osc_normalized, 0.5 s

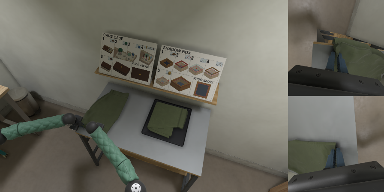R 872 -146 818, 34 0 -94, -94 2 -34, 5. L 882 44 818, 34 -1 -94, 94 -2 34, 10. Base. Camera 314 -666 2101, 61 20 -77, 31 -95 1

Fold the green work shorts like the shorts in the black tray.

[0.006, 0.004, -0.002, -0.009, -0.002, 0.000, 0.88, 0.007, -0.004, 0.000, 0.003, 0.005, 0.001, 0.91, 0.000, 0.000, 0.000]
